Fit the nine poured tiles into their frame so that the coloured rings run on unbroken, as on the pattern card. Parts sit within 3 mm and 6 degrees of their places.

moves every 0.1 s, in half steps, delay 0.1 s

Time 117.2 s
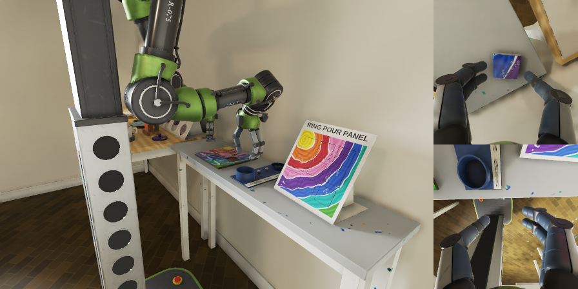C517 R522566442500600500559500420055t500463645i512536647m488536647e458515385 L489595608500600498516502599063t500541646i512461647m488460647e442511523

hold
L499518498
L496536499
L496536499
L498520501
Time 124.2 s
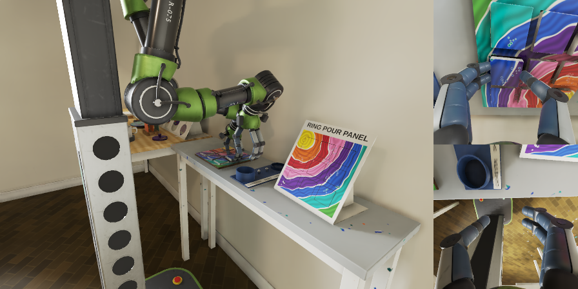C517 R522566442500600500559500420055t500463645i512536647m488536647e458515385 L516597519498600505446495584047t500532645i512468646m488468646e445516493

hold
L498500499
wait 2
Lt500493499i500506499m500507499
Lt500498500i500502500m500502500
Lt500501500i500499500m500499500
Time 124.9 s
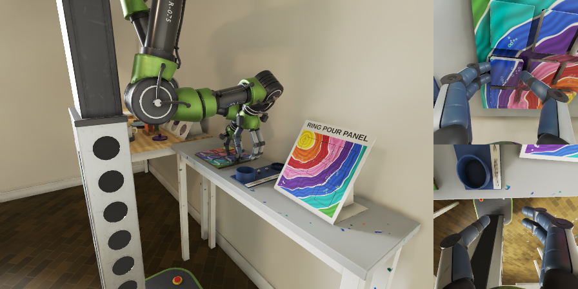C517 R522566442500600500559500420055t500463645i512536647m488536647e458515385 L516598519498600505446495584047t500532645i512468646m488468646e445516493

Lt500502500i500498500m500498500
Lt500502500i500497500m500497500
hold
Lt500502500m500499500
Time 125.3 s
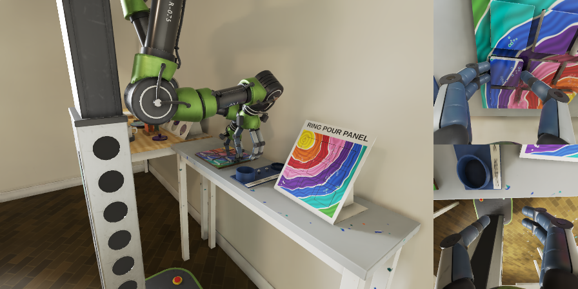C517 R522566442500600500559500420055t500463645i512536647m488536647e458515385 L517598518498600505446495584051t500534645i512465646m488465647e445516493

L499500496
L502498492
L502498492t500502500
L502494494t500501500
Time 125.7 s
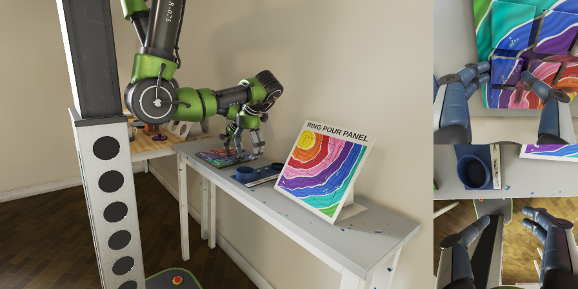C517 R522566442500600500559500420055t500463645i512536647m488536647e458515385 L517597518498600505446495584054t500536645i512465646m488465647e446515493

L501486496
L496474501
L478472512
L455476526
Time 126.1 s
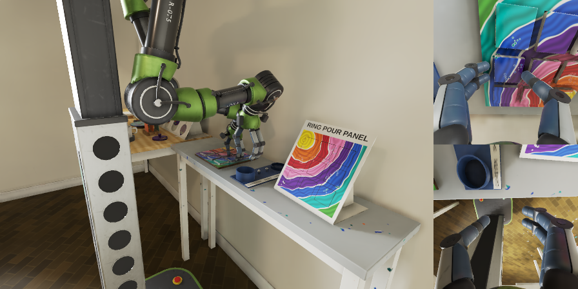C517 R522566442500600500559500420055t500463645i512536647m488536647e458515385 L517595518499600505446495584054t500536645i512465646m488465647e444516493

L426484542501502502500
L408486556
L395488564
L390486565501500502500
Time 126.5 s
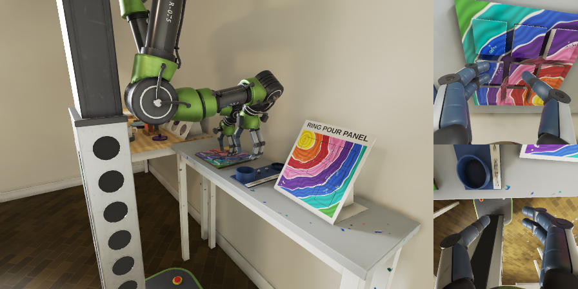C517 R522566442500600500559500420055t500463645i512536647m488536647e458515385 L505592525498600505447494584054t500536645i512465646m488465647e430518493

L398488559
L414492549
L444502533
L468510517
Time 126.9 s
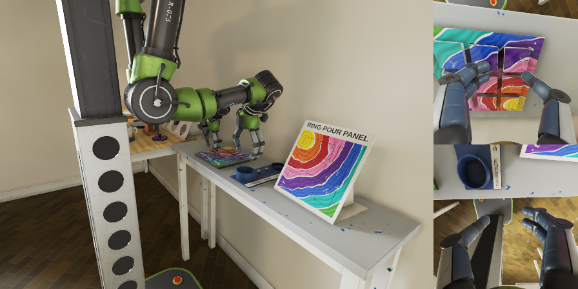C517 R522566442500600500559500420055t500463645i512536647m488536647e458515385 L489590535497600505447494584054t500536645i512465646m488465647e420519491

L488512507
L495510503
hold
hold
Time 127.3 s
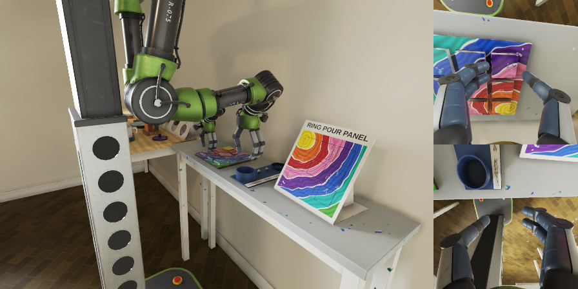C517 R522566442500600500559500420055t500463645i512536647m488536647e458515385 L485592537497600505447494584054t500536645i512465646m488465647e418519490

hold
L496506499
L494514500
L494518500
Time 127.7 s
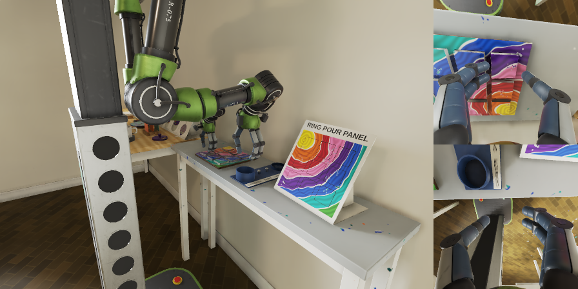C517 R522566442500600500559500420055t500463645i512536647m488536647e458515385 L485593538497600506447493584054t500536645i512465646m488465647e418519490

L496518501
L498512499
L498508499
L498502501
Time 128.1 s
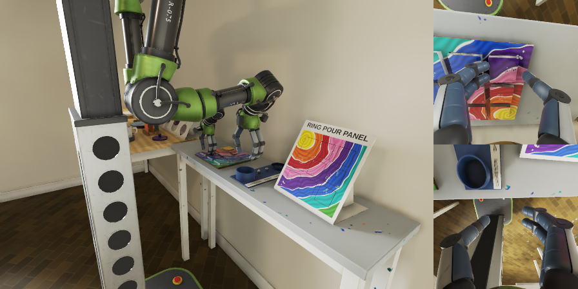C517 R522566442500600500559500420055t500463645i512536647m488536647e458515385 L484596538497600506447493584054t500536645i512464646m488465647e418519490

hold
L497500503
L497500503
hold
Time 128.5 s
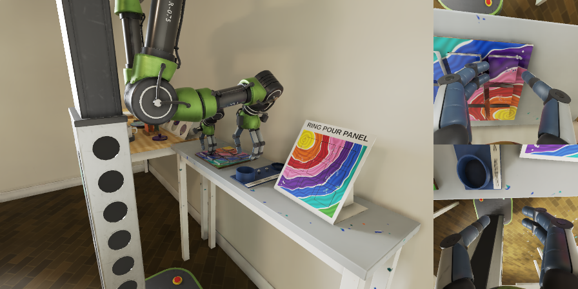C517 R522566442500600500559500420055t500463645i512536647m488536647e458515385 L484596538497600506447493584054t500536645i512464646m488465647e418519490

hold
L499496498
L500494494
L500486494
L501478496
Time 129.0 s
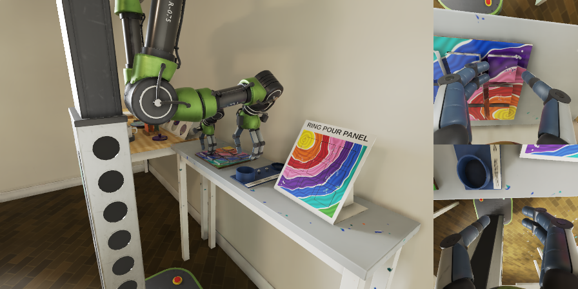C517 R522566442500600500559500420055t500463645i512536647m488536647e458515385 L484595538497600506447493584054t500536645i512464646m488465647e418519490

L501478498
L500484500
L498492499
hold
